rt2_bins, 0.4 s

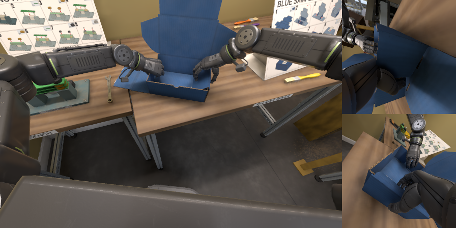R 562 -89 57, 0 2 -100, 15 99 2, 50, tips 13 10 105, 18 73 105, 3 73 105, -11 76 102, -23 78 91. L 609 115 26, 59 -8 -80, 14 99 0, 0, tips 15 -30 102, 18 -39 105, 6 -39 103, -10 -38 101, -23 -39 91. Base. Head 6 57. Camera 120 6 466, 54 5 -84, 10 -99 0

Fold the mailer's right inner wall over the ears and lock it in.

0 128 128 128 128 128 128 60 128 131 128 128 127 128 128 128 128 128 128 128 128 128 128 128 128 128 128 128 128 255 128 128 128 128 128 128 128 128 128 128 128 128 128 128 128 128 128 128 128 128
